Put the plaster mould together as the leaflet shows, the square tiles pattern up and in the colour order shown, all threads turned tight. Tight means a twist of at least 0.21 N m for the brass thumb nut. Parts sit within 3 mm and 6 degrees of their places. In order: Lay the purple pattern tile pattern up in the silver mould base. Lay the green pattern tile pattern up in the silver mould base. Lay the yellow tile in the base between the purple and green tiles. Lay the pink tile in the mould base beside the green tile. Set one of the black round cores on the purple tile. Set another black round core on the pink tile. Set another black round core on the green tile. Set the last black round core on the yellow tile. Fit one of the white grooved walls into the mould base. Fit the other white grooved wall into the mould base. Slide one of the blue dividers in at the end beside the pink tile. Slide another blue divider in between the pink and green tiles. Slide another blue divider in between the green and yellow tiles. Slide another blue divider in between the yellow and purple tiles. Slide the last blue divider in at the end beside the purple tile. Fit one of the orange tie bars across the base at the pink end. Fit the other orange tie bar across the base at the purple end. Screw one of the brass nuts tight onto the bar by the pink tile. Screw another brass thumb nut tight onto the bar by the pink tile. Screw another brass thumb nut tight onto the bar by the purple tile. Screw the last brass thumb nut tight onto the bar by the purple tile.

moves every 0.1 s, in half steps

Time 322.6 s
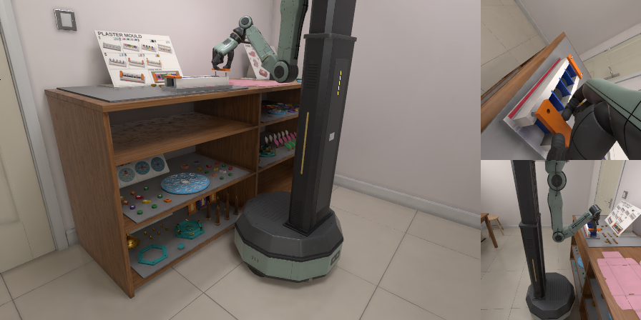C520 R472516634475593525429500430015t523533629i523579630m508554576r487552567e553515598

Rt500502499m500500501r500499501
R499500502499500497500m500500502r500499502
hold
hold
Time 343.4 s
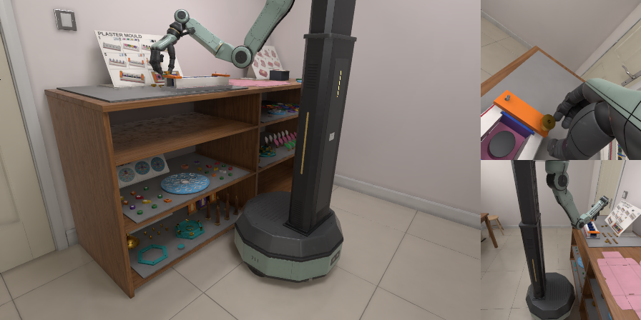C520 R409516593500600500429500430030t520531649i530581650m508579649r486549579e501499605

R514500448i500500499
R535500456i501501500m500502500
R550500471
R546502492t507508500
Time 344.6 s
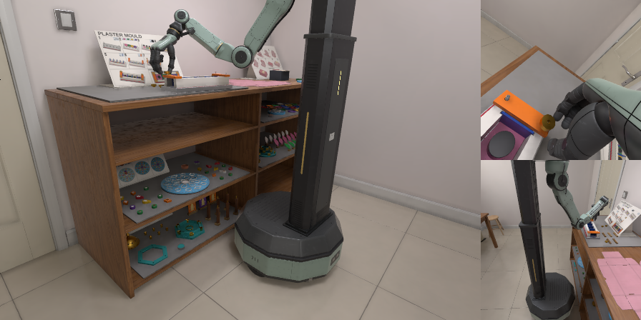C520 R408516593500600500429500430029t520532649i531581650m508578649r486549579e501499605

R516498449i500499500
R537500457i501501500
R549500468
R545500491t507507499
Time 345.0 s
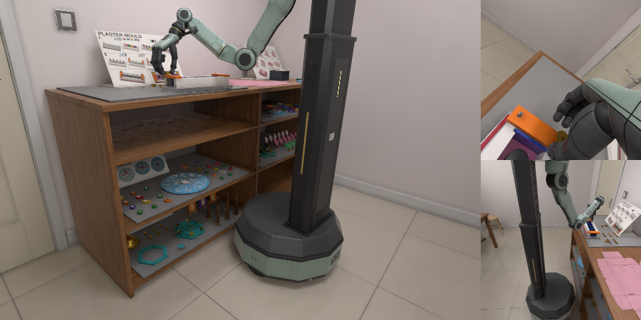C520 R415515585499600500429500430033t518529649i531581650m508581650r486549579e507502601

R533500519
R507502544t500501500
R488502551t499499500
R487502539
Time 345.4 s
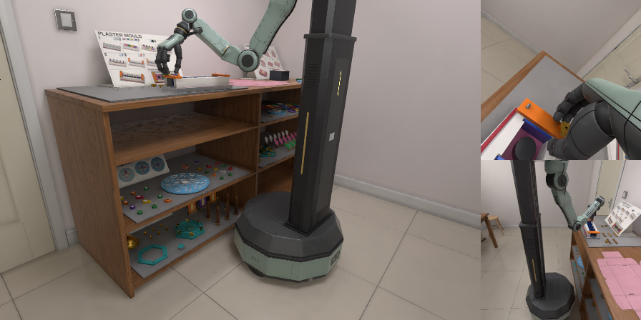C520 R418515590499600500429499429036t520532648i531581650m509592652r486549579e508503604

Rm499487497
R502504513i499497500m499485497
Rm499484496
R505504512i498494499m499482495
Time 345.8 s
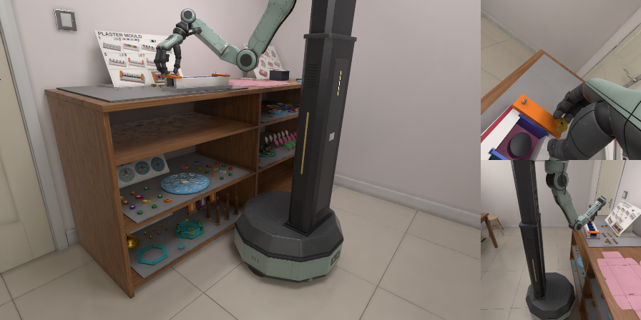C520 R417515591499600499429499429038t520531648i532586651m508590652r486549579e508503604

Rm500481495
Ri497492498m500480494
R499504513i497491498m500479493
R480504523i497490499m500479493
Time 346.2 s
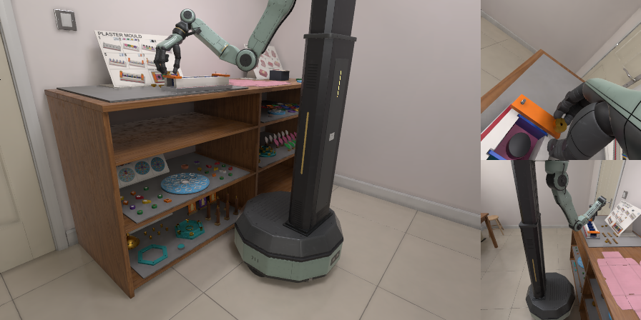C520 R416515592499600499429499429036t520531648i531586650m507586651r486549579e507502604

R462502524i498489498m500480493
R461502507i498486498
R472500481i499488497m501508503
R497498459i500495499m501513505
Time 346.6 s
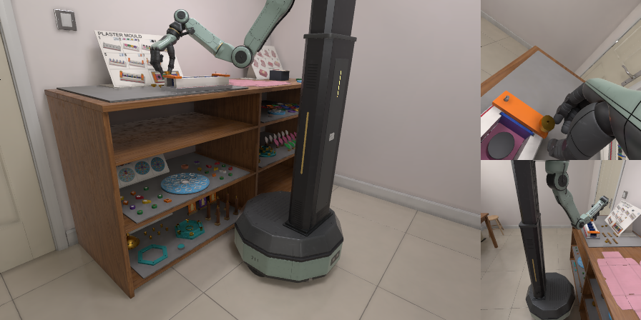C520 R408516593500600500429500430022t520531648i529574649m508569645r486549579e501499605

R521498449i501505501m501512504
R542500457i501507502m500506502
R549500473t505506500i501506501
R542500499t505508499
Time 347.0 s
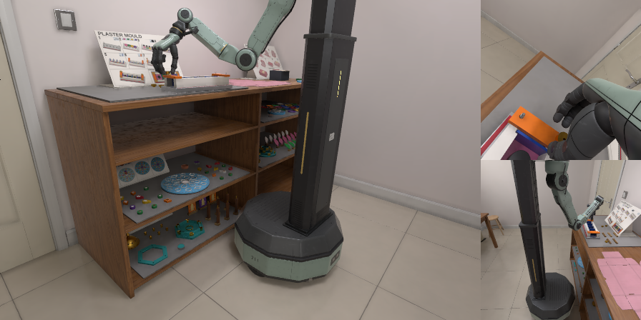C520 R416515584499600500429500430032t519529649i530580650m508581650r486549579e507503601

R527502525t502503500
R503502546t500500501
R481500552t499499500
R460502548m499493498
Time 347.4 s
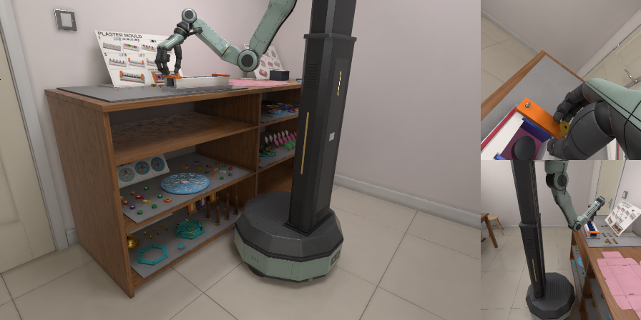C520 R417515591499600500429499429036t520531649i531582650m509592652r486549579e508503604

R452504530m499487497
R455502509i498493499m499492498
R472500481i498492499m500499500
R496498456i499498500m500502501
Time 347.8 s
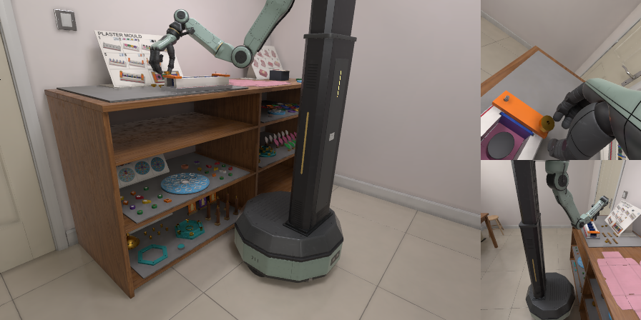C520 R408516593500600500429500430029t519531648i531580650m508579649r486549579e501499605

R521498449
R540500461i500501500
R549500476t506505500
R543500498t506508500
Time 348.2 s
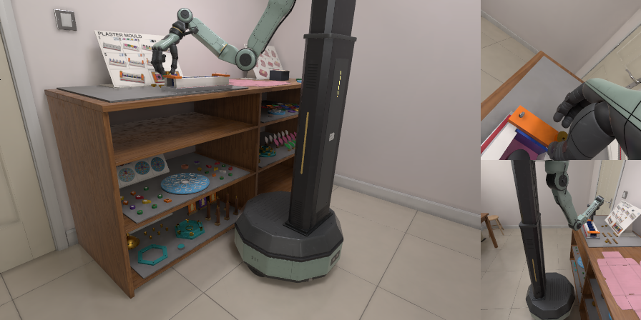C520 R416515585499600500429500430033t518529649i530580650m508581650r486549579e507503601

R528502523t502503500
R501502545t500501500
R479500551t499499500m500499499
R461502547m499493498
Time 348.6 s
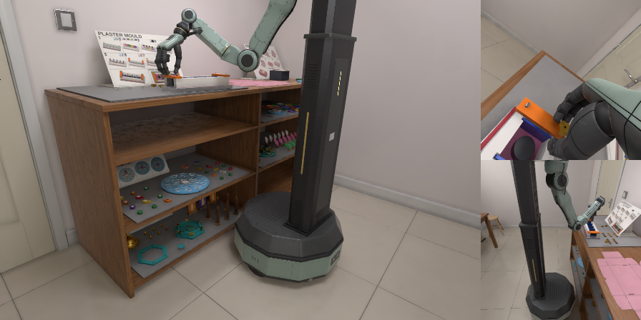C520 R417515591499600500429499429036t520532649i531582650m509591652r486549579e508503604

R454504531i500499500m499488497
R457502510i499493499m500493498
R472500481i499492499m500499500
R496498456i500498499m500502500
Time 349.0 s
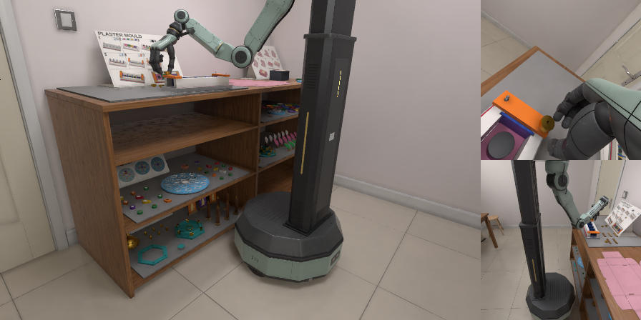C520 R408516593500600500429500430030t519531649i531580650m508579649r486549579e501499605

R519498448m500502501
R540500461i500501500
R550500474t507505500
R543500498t507508500
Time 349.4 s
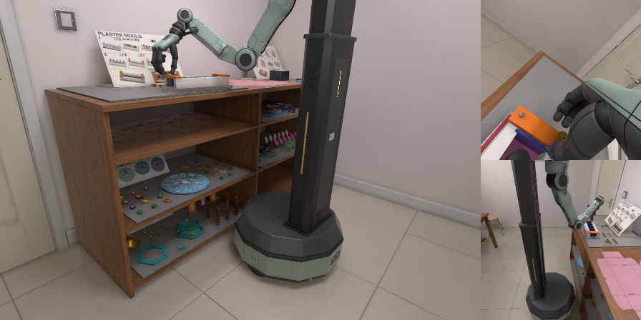C520 R416515585499600500429500430033t518529649i531581650m508581650r486549579e507503601

R528500523t502503500
R503502546t499500500
R479502551
R460502548m499493498
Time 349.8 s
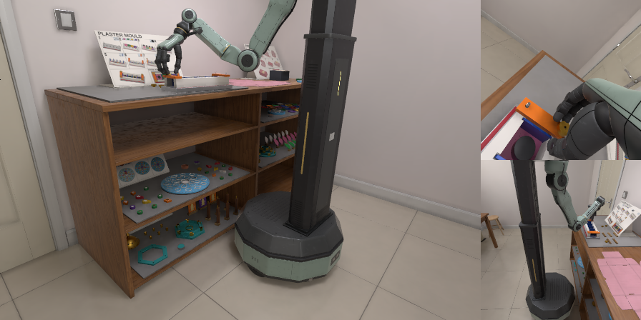C520 R417515591499600500429499429036t520531649i531582650m509591652r486549579e508503604

R454504531m499488497
R457502510m499493498
R472500481i498492499m500499500
R496498456i499498500m500502501
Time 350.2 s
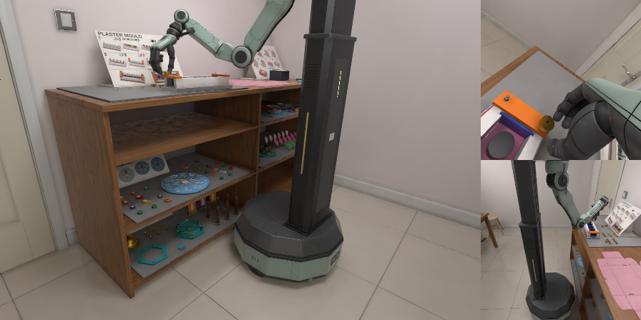C520 R408516593500600500429500430030t519531649i531580650m508579649r486549579e501499605

R519500448
R541500459i501501500m500501500
R550500474t506505500
R542500499t506508499
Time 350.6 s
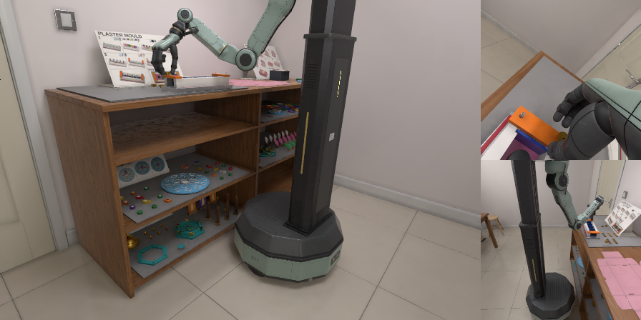C520 R416516584499600500429500430033t518529649i531580650m508581650r486549579e507503601

R527500525t502503499
R503502546t500501500
R488502548t499499500
R489502535m499492498
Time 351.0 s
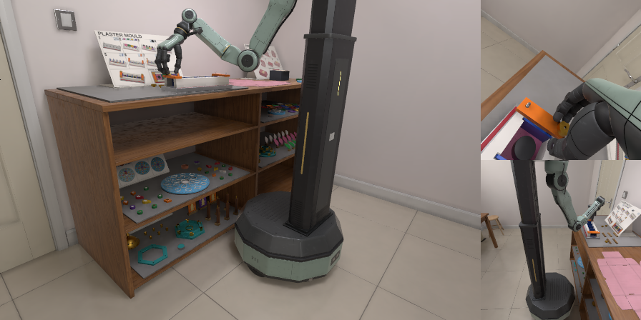C520 R417515591499600500429499429036t520532649i531581650m509592652r486549579e508503604

R497504517m499486497
R502504513i498497500m499485497
Ri498496499m499484496
Ri498494499m499482495
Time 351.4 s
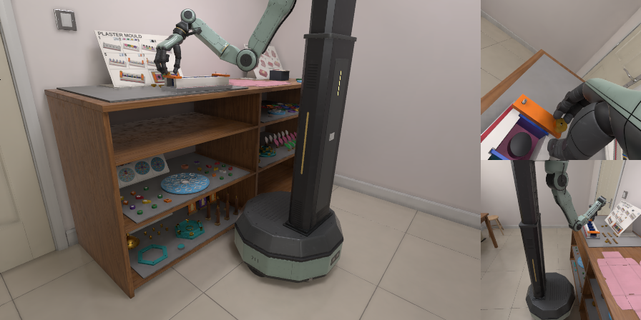C520 R417515592499600499429499429038t520531648i532586651m508590652r486549579e508503604

Rm500481494
Ri498492499m500480494
R496502514i497491498m500479494
R477502523i497489498m500479493
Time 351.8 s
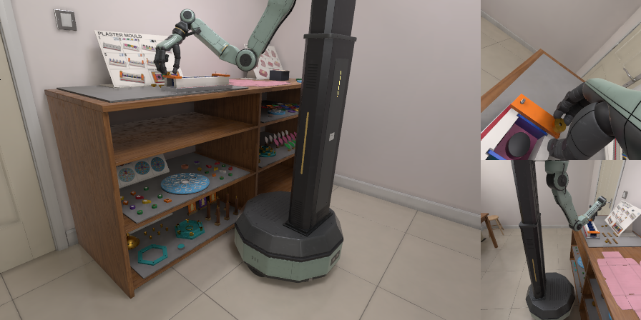C520 R415515592499600499429499430035t520531648i532587651m507585651r486549579e507502605

R462502522i497488498m500481493
R461502503i497486497m500494497
R479500476i499489498m501510504
R506498459i501499500m501513505
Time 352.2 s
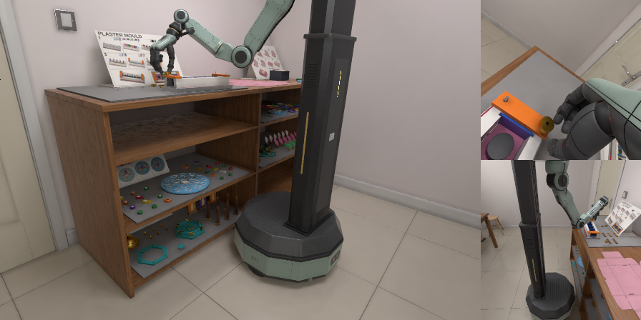C520 R409516592500600500429500430022t519531649i529574648m508570646r486549579e501499605

R528500456i502505501m501511504
R541500466i501507501
R541500482t504504500i501505501
R530500504t503504500
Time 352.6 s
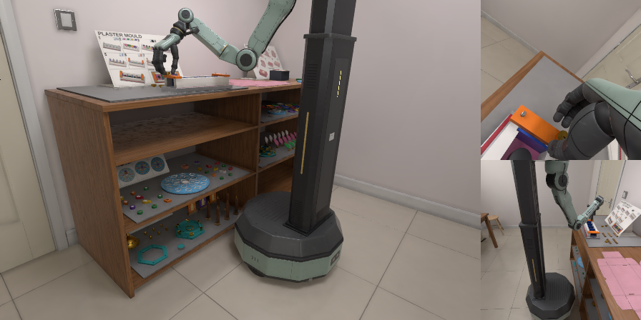C520 R416516585499600500429500430031t519530649i530580650m509581650r486549579e507503601

R515500523t501501500
R496500537
R480502542m499498499
R466502538m498493498
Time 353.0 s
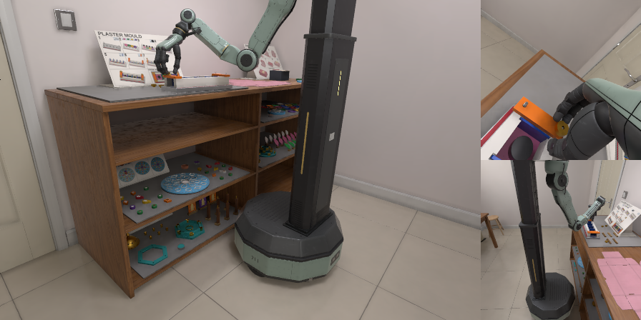C520 R416516591499600500429499430035t520531649i531583650m509588651r486549579e507502604

R462500522m499491498
R466502503i498495499m500497499
R481500484i498494499m500501500
R502498464i499499500
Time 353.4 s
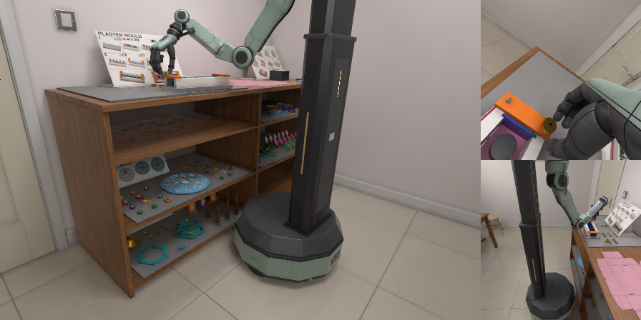C520 R409516592500600500429500430030t520531649i531581650m508580649r486549579e502500604

R522498459
R535500468i501501500
R539500481
R530500504t502503500
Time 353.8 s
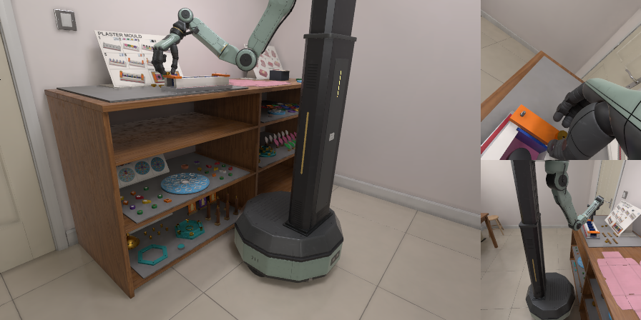C520 R416516585499600500429500430032t519530649i531581650m508581649r486549579e507503601

R516502524
R496500537
R478500541
R463502539m499493499
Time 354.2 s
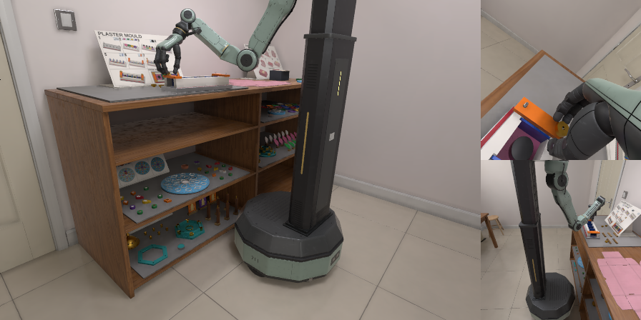C520 R416515591499600500429499429034t520531649i532582650m508588651r486549579e507502604

R462502522m500491498
R464500506i497496499m500496499
R481500484i498495499m501500500
R502500464i499498500m500502501
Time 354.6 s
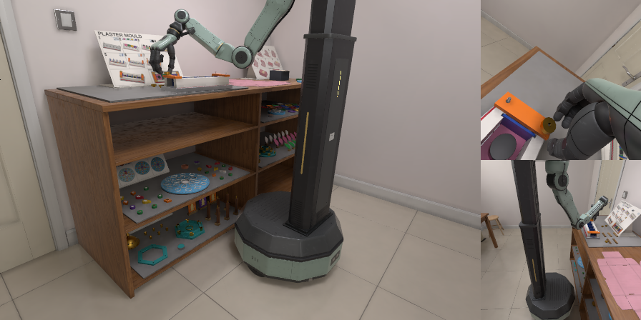C520 R409516592500600500429500430030t520531649i530581650m508580649r486549579e502499605

R522498459
R535498468i500501500
R539500481t503504499
R531500502t502504499
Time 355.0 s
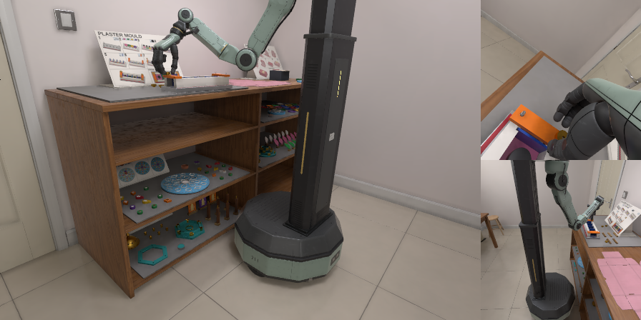C520 R416516585499600500429500430032t519531649i530581650m508581650r486549579e507503601

R516502524t500501500
R496500537
R478502541t500499500m500497499
R465502535m499493498
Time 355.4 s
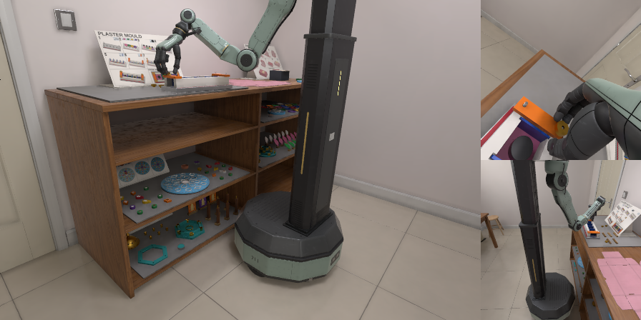C520 R416516591499600500429499429035t520531649i531583650m509588652r486549579e507502604

R462500522m499491497
R466500503i499494500
R482500483m501500500
R504498465m500501501
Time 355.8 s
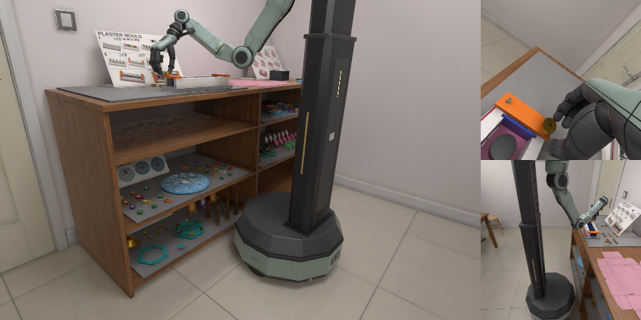C520 R409516592500600500429500430030t520531649i531581650m508580649r486549579e502500604

R522498459i500500499
R534498469m500501500
R538500483t503505500i500501500
R531500502
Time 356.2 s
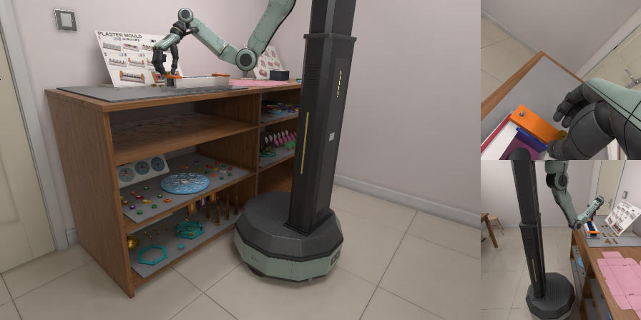C520 R416516585499600500429500430032t519530649i531581650m508581650r486549579e507503601

R512502519t500501500
R484500523
R470500519
Rm499497500
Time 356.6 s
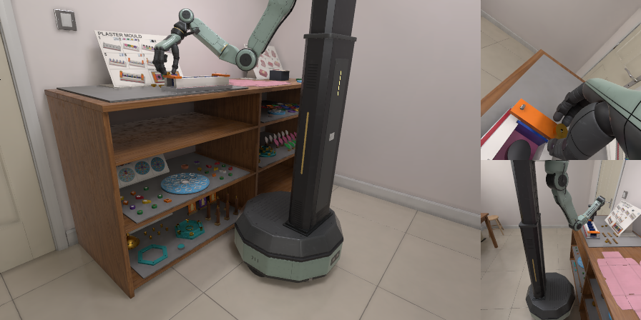C520 R414516589499600500429500430031t520531649i531581650m509582650r486549579e506502603

R496500502
Rm500499500
Rm500501500
Rm500501500
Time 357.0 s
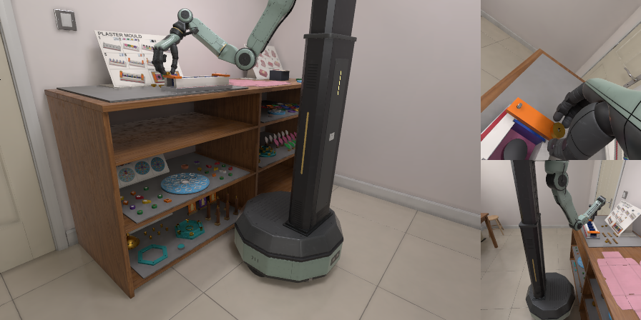C520 R414516589500600500429500430031t519531649i531581650m508581650r486549579e505502603

Rt500501500i500498500m500498500
Rt500505500i500495500m500495500
R500500500500502500500i500495500m500495500
Rt500505500i500494500m500495500
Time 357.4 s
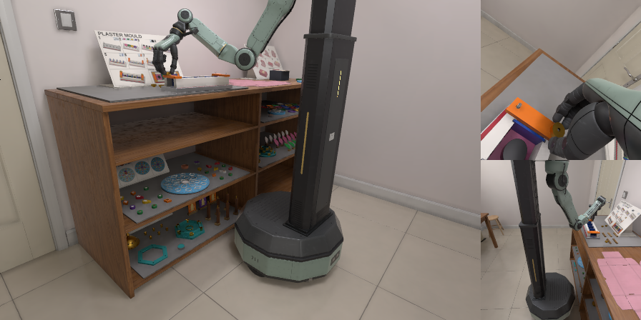C520 R414516589500600500428500430023t520535649i531578650m508577650r486549579e506502603

R500500500500502500500t500504500i500499500m500494500
R502500501500502500500t500501500m500500499
R502500501500502500500t501510497i499493498m500495497r500500499
R502500501500502500500t502520493i498487496m500490495r500500496
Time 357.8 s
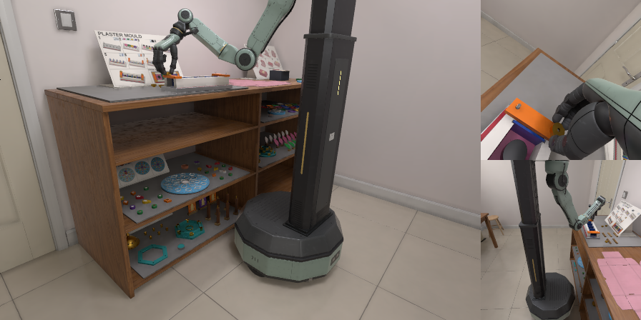C520 R414516589499600500427500431020t520537649i531577650m508576650r486549579e506502603

R500500500500504500500t502522493i498486496m499488496
R500500500500512500500t502521493m499488496r500500497
R500498500500520500500t503523492i498486495m499488495r500500497
R500500500500528500500t504526490i497485495m500487494r500500497
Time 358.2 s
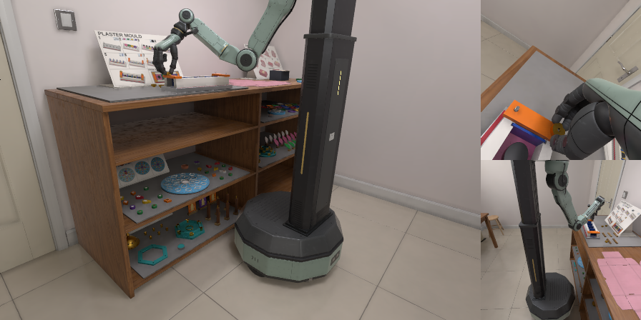C520 R414516589500600500422500438017t518539648i532575650m508575650r486549575e507503602

R500500500500534500500t506529489i497484495m500485494r500501497
R502498501500534500500t507531488i497484494m499485493r500501497
R501498503500534500500r500501497
R499500502502536501500t509530488r500501497
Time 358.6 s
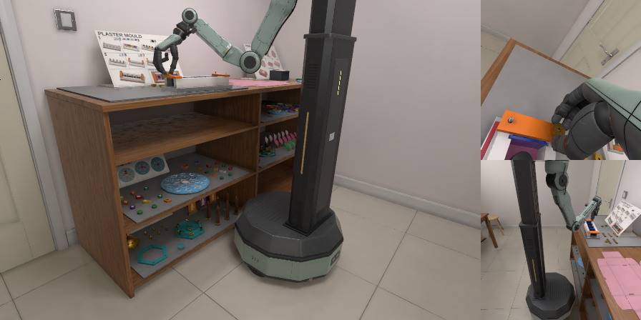C520 R414516589500600499409500460016t516539648i532574650m507575650r486550570e512505600

R500498500502536501500
R501498503500534500500t510531488i496485495r500501498
R499498502500534500500
R499498502502536501500
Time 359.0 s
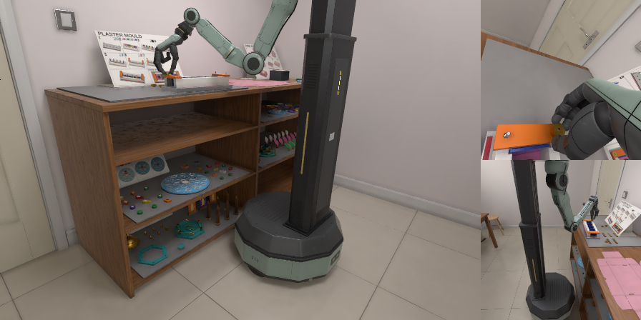C520 R414516589500600500401500485016t515539648i532574650m507575650r486551568e515506597

R500500500502536501500t511531488m500484493
R502500501500536500500
R500498500501536498500t513531488
R500498500501534498500
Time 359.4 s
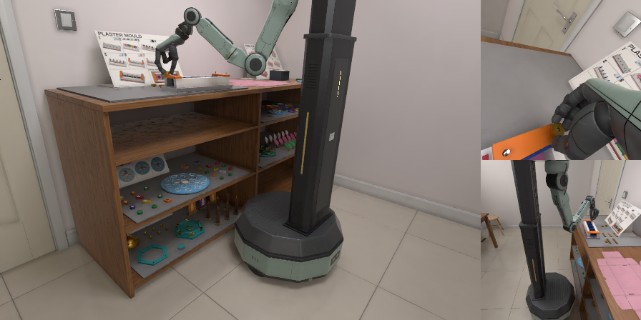C520 R414516589500600500401500512015t514539648i532574650m508573649r486551568e516507594

R500498500500534500500t514531488i496483494
R500500500500536500500
R500500500500536500500t516531488m499486494
R500498500503536499500
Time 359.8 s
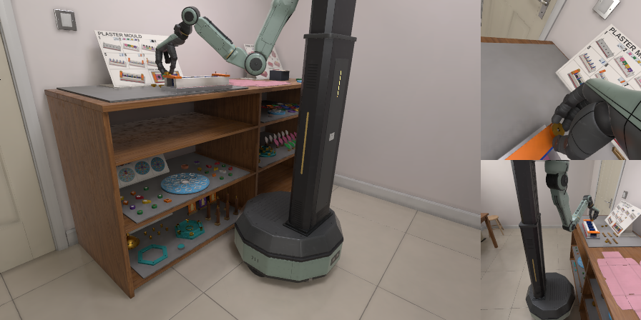C520 R414516589499600500407499537015t514539648i532574650m507573649r486551568e515506591

R500498500501536498500
R499500502501536498500
R501500503500534500500
R501500503500522500500
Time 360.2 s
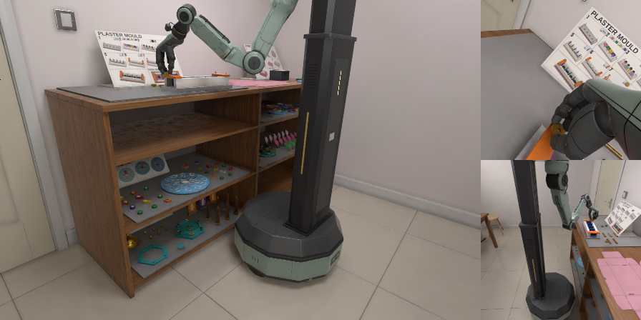C520 R414516589499600500419500559015t518539648i532573650m507574650r486551568e512505588

hold
hold
Rt510525491i497487496m500488495
Rt504510497i499495498m500495498
Rt500499500i500501500m500500501
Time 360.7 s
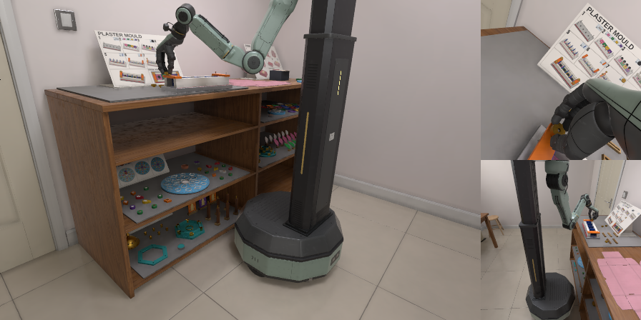C520 R414516588500600500421500562016t518539648i532573650m507574650r486551568e512505587

Rm500501500
Rt501500500i499501500
Rt501500500i499501500m500501500
Rt501499500i499502500m500502500
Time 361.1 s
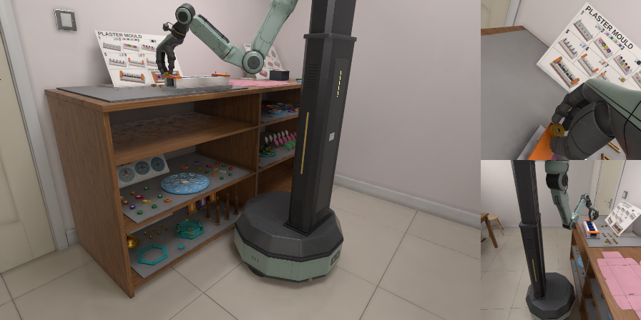C520 R414516589500600500422500562021t517536649i532576650m507576650r486551568e512505587

Rt501494500i499506500m500506500r500499503
R502500501t502491500i499509499m501508500r500499506
Rt501493500m501506500r500499506
Rt501497500i500503500r500499507
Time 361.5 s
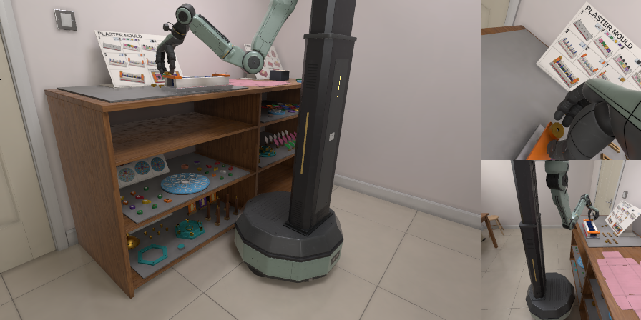C520 R414516589500600500422500562037t519528649i531585649m508584650r486550574e512505587

Rr500499506
Rt500501500i500499500r500499504
Rt500501500i500499500r500499502
hold
R500498500r500500501
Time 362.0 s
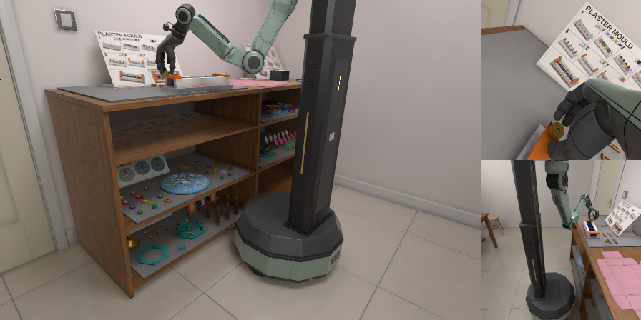C520 R414516589500600500422500562036t519529649i531584650m508584650r486548579e512505587

hold
R500488500
R500476500
R497462505500496500500
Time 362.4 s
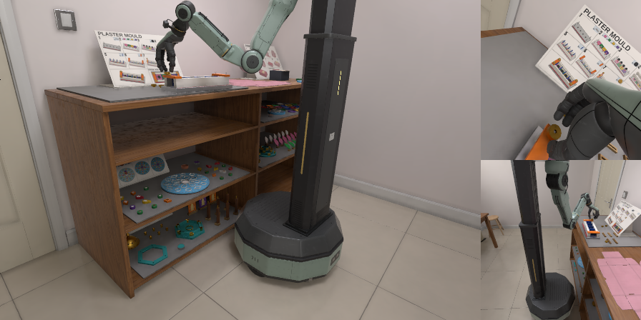C520 R414512589500600500421500562036t519529649i531584650m508584650r486549580e510504587

R492454509500488500500
R483472520500472500500
R474498531500456500500
R471514537500450500500
